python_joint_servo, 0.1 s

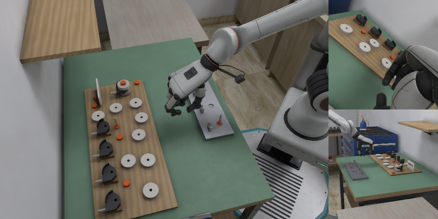R joints 66 -7 131 40 32 -77, 346 -394 85, 7 -4 -100, 82 -57 8, 8, tips 25 45 155, 25 87 156, 9 61 105, -14 58 93, -31 56 84. Torso joints 384. Base. Camera 889 -112 827, -53 -36 -77, -55 84 -1
arm.servo_j([1.148, -0.123, 2.283, 0.697, 0.564, -1.346])
arm.gripper.move(0.008)
arm.move_thumb(0.025, 0.045, 0.155)
arm.move_index(0.025, 0.087, 0.156)
arm.move_middle(0.009, 0.061, 0.105)
arm.move_ring(-0.014, 0.058, 0.093)
arm.move_little(-0.031, 0.056, 0.084)
torso.move(0.384)
base.move(0.000, 0.000, 0.000)

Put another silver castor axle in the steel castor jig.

arm.servo_j([1.082, -0.090, 2.256, 0.615, 0.398, -1.046])
arm.move_middle(0.009, 0.062, 0.105)
arm.move_little(-0.030, 0.056, 0.084)
